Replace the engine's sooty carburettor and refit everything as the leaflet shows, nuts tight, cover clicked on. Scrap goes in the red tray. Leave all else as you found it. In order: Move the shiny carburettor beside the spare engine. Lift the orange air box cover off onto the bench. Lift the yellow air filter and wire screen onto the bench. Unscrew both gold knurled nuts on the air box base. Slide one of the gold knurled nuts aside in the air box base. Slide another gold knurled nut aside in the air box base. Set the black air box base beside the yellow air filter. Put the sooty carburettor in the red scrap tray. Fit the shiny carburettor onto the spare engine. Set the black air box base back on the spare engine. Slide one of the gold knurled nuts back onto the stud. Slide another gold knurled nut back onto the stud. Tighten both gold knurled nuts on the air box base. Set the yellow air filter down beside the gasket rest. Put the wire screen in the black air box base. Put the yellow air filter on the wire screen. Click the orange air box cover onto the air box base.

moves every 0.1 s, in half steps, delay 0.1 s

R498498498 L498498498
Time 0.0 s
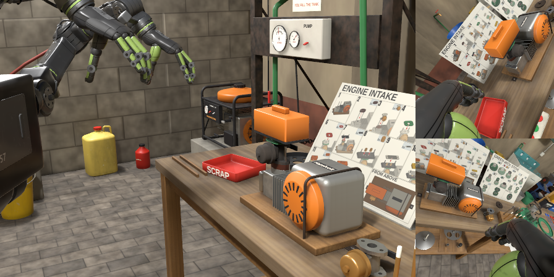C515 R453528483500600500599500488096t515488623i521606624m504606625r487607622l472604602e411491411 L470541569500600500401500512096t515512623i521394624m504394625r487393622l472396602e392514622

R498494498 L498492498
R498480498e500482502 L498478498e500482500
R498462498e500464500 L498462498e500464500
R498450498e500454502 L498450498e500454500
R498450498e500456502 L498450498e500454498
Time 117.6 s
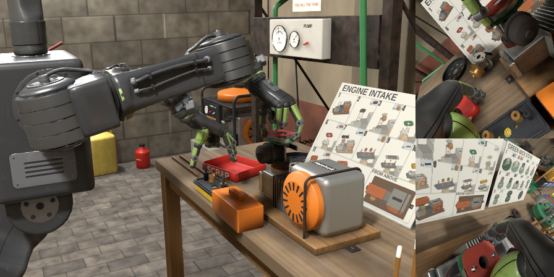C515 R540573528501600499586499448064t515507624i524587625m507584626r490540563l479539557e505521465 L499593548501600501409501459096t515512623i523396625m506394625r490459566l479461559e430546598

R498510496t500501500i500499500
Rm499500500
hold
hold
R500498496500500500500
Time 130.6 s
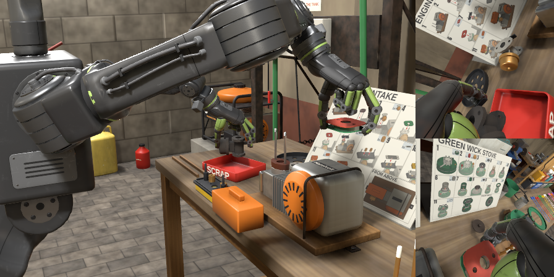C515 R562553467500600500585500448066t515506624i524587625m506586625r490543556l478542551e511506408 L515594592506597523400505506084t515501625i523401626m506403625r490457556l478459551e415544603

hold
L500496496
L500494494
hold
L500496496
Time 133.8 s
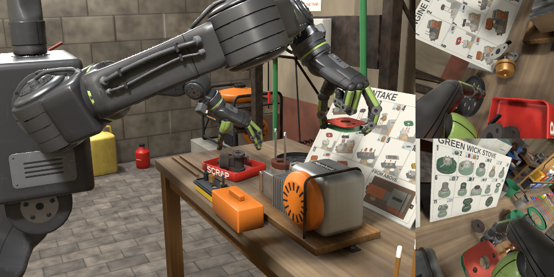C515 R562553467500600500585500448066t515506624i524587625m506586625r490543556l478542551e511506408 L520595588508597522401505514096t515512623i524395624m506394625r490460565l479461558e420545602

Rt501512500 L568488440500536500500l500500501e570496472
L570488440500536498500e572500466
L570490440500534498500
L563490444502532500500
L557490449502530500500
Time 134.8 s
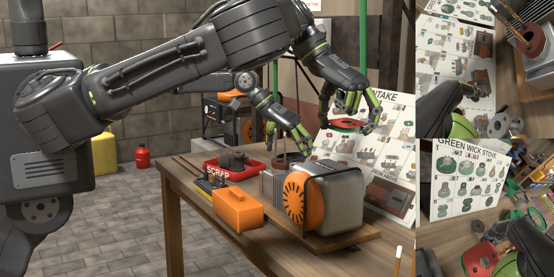C515 R562553466500600500585500448066t515506624i524587625m506586625r490543556l478542551e511506408 L551592563517597515421504561096t515512623i524395624m506394625r490460566l478461559e451546585

L498498500500500498500
L498498500
hold
hold
Rt502512500
hold
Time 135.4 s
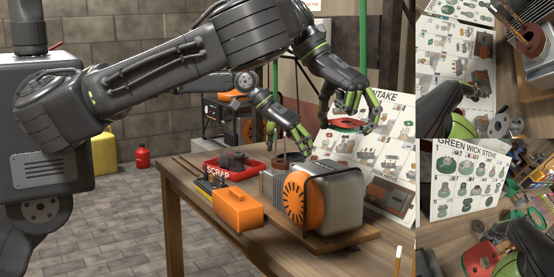C515 R562553466500600500585500448066t515506624i524587625m506586625r490543556l478542551e511506408 L551592564518597515421505562096t515512623i524395624m506394625r490460566l478461559e451546585

hold
hold
hold
L496502498
L496522498
L494544498
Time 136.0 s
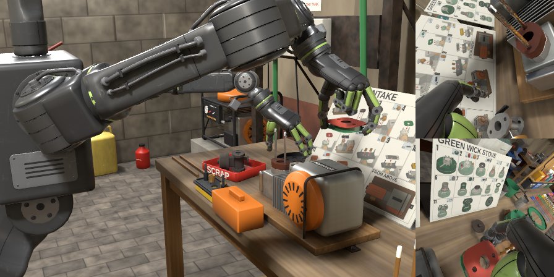C515 R562553466500600500585500448066t516506624i524587625m506586625r490543556l478542551e511506408 L551592564518597515421505562096t515512623i524395624m506394625r490460566l478461559e451546585

L494554496
L496552498
L496540498
L498526498
Rt499512500 L498512498
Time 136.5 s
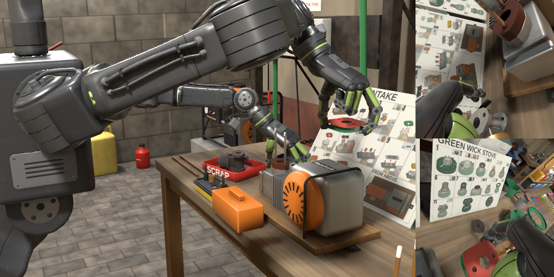C515 R562553467500600500585500448066t516506624i524587625m506586625r490543556l478542551e511506408 L551606563517597515421505561096t515512623i524395624m506394625r490460566l478461559e451553583

hold
L496498500500502500500
hold
hold
hold
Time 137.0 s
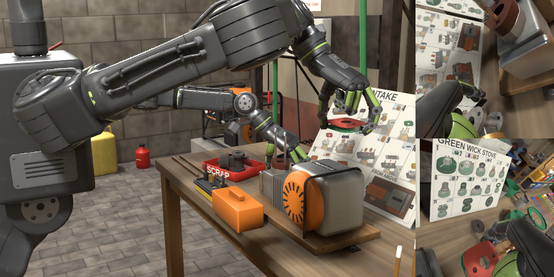C515 R562553466500600500585500448066t515506624i524587625m506586625r490543556l478542551e511506408 L551608563518597514422505562096t515512623i524395624m506394625r490460566l478461559e451554583

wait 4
Rt502512500
hold
hold
hold
Lt500498501i500501500m500501500
Lt500488502i500505501m500505500
Lt500489502i500506501m500505500
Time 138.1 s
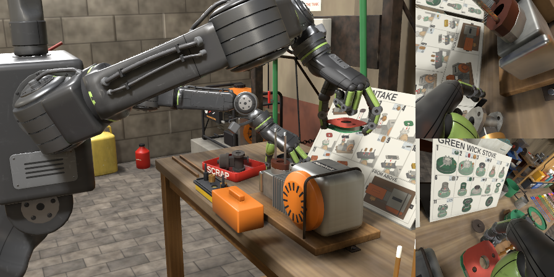C515 R562553466500600500585500448066t516506624i524587625m506586625r490543556l478542551e511506408 L551608563518597514422505562096t515512623i524395625m506394625r490460566l478461559e451554583

Li500507501m500505500
Lt500501500i500501500m500505500
Rt499512500 Lm500505500
Li500499500m500505500
Lt500499500i500501500m500501500
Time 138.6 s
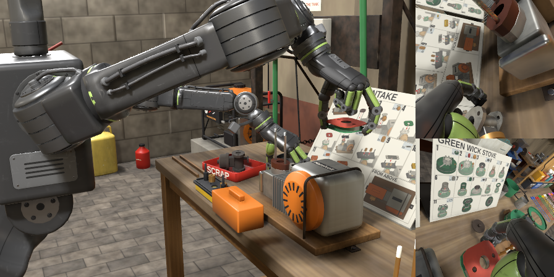C515 R562553466500600500585500448066t516506624i524587625m506586625r490543556l478542551e511506408 L551608563518597514422505562089t515505624i524400625m506402625r490460566l478461559e451554583

Lt500482502i499509502m500508501r500500498l501499499
Lt501466500i499517502m500515499r500500497l501499498
Lt502456497i499522502m500522498l501499497
L498490500r500500497
L500476500t502457496i499521501r500500497l500500498e504484500
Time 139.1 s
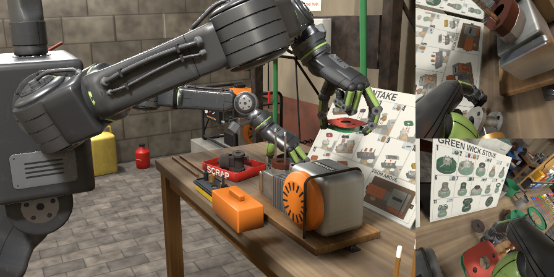C515 R562553466500600500585500448066t515506624i524587625m506586625r490543556l478542551e511506408 L551607563518597515422505562083t516502625i524403626m506404625r490460564l479460557e451554583

L500456498m499521498r500500497l500500498
L498438496500498498500t501457496r500500497l500500498
Rt502512500 L494420494500496500500
L495402490500492500500r500499497l500499498
L493394482500486500500e502444506
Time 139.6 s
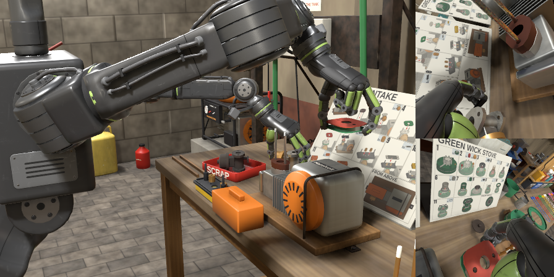C515 R562553467500600500585500448066t515506624i524587625m506586625r490543556l478542551e511506408 L551595563518597515421505561083t516502625i524404626m506404625r490460560l479460554e451547585

L490392471500482500500e506438502
L486396461500474500500r500499498l500499498e504438498
L485402449500464500500
L482412435500454500500
L478424423500444500500m500522498r499498499
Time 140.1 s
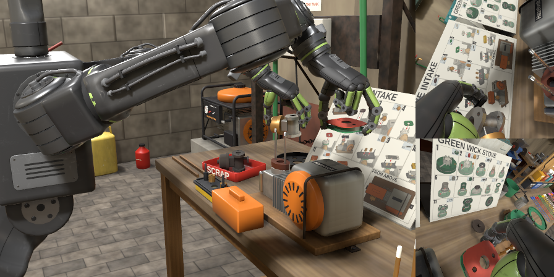C515 R562553467500600500585500448066t516506624i524587625m506586625r490543556l478542551e511506408 L548568554514597518410505542083t515502625i524404626m506404625r490458556l478459551e451531586

L475444412500436500500
L473462408500432498500
L475480412500436498500
Rt499512500 L478492423500444500500e549472419
L483504443500456500500e538484432
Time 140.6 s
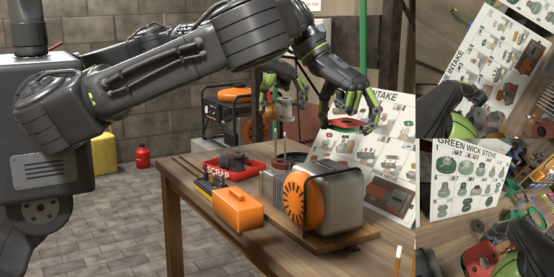C515 R562553466500600500585500448066t516506624i524587625m506586625r490543556l478542551e511506408 L542555531502597523401506486083t515502625i524404626m507404625r489457556l478458551e462518571

L488514465500472500500e525498455
L491514485500486502500
L494504498
hold
hold
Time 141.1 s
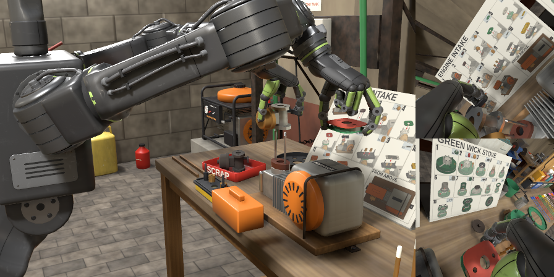C515 R562553466500600500585500448066t515506624i524587625m506586625r490543556l478542551e511506408 L539557522496597523407505462083t515502625i524404626m507404625r489457556l478458551e468516560

hold
Rt502512500
hold
L496498504t503457496m499522498
hold
